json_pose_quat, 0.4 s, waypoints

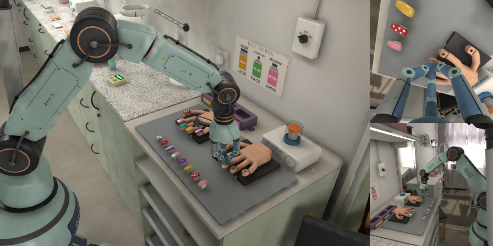R 541 -2 966, 8 3 -100, 92 37 9, 0, tips 0 -6 147, 6 4 147, -6 4 147. Base. Camera 287 -707 1619, 15 80 -58, 98 -18 -1
{"arm": {"position": [0.541, -0.002, 0.966], "rotation": [0.028, 0.558, 0.828, 0.034], "gripper": 0.000, "thumb": [0.000, -0.006, 0.147], "index": [0.006, 0.004, 0.147], "middle": [-0.006, 0.004, 0.147]}, "base": [0.000, 0.000, 0.000]}

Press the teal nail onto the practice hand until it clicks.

{"arm": {"position": [0.541, -0.002, 0.951], "rotation": [0.027, 0.558, 0.829, 0.032], "thumb": [0.000, 0.005, 0.141], "index": [-0.007, -0.004, 0.138], "middle": [0.007, -0.004, 0.138]}}
